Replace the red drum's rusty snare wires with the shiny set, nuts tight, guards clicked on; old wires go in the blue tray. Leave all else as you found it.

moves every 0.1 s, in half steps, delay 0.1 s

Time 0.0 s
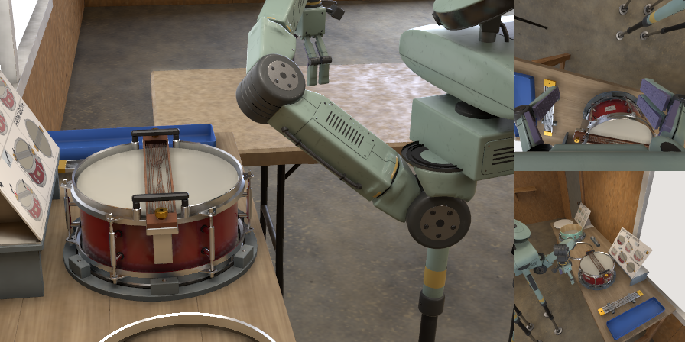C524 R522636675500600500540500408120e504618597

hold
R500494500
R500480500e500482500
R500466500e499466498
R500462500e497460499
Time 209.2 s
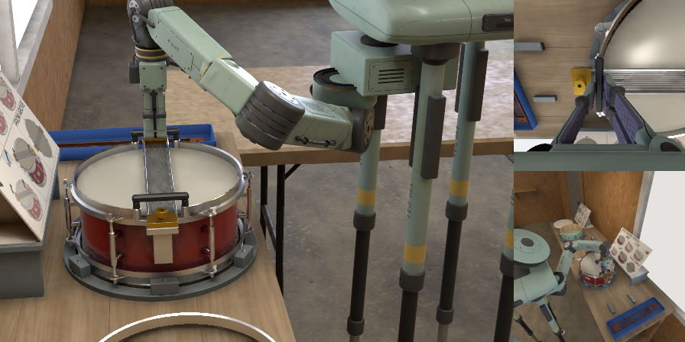C524 R446659658500600500514500401019e503629596

hold
hold
R502494499
R502482499
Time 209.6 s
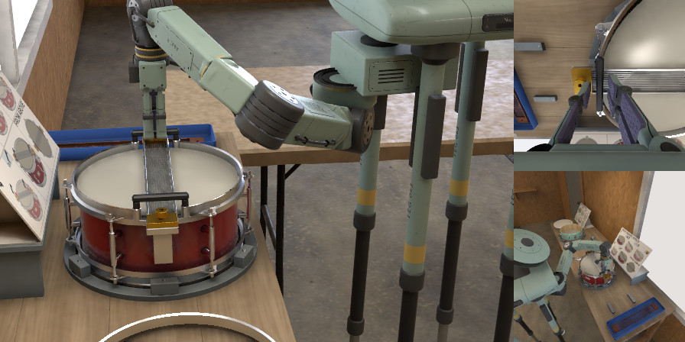C524 R446659658500600500514500401028e503629596

R504470499500500500540
R509458501500500500540
R520460504500500500540
R535470505500500500540
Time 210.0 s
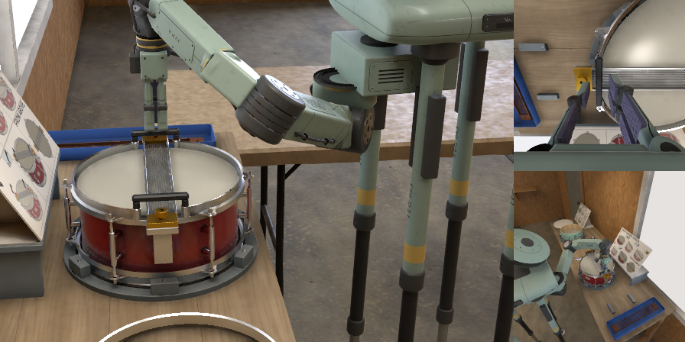C524 R448651659500600500514500401038e505625597

R546480506500500500540e528484495
R549484507499500498540
R549486507499500498540
R546486506500500500540
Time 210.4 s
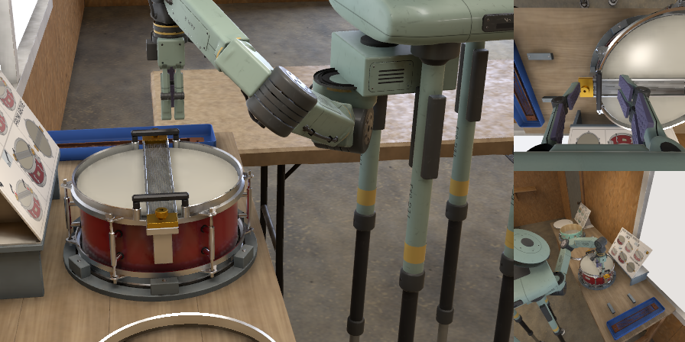C524 R459646660500600500514500401077e510622596

R542486505502500499540
R529490505501500497534
R516496503
hold
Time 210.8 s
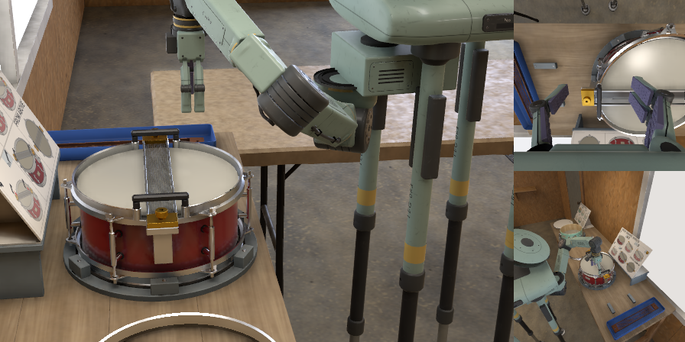C524 R466644661500600500514500401112e514622595

R502500499500500500500
hold
hold
hold
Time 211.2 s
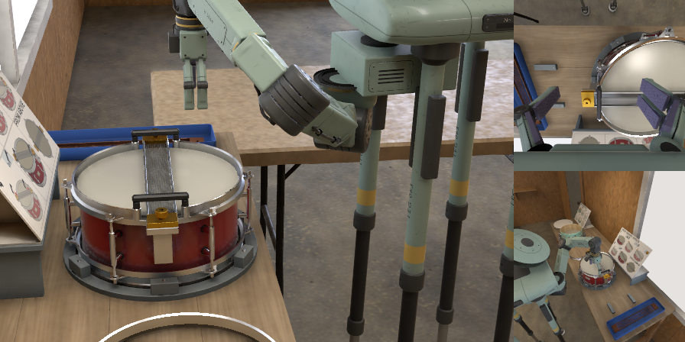C524 R466644661500600500514500401119e514622595

hold
hold
hold
hold
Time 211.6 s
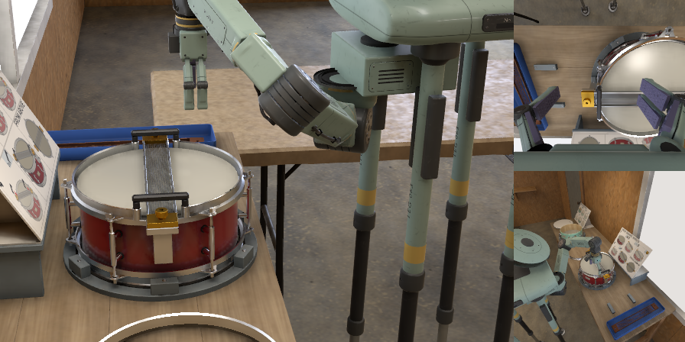C524 R466644661500600500514500401119e514622595

hold
hold
hold
hold
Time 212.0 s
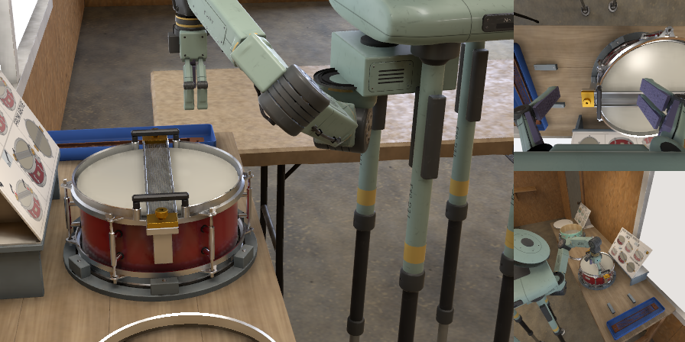C524 R466644661500600500514500401119e514622595

done
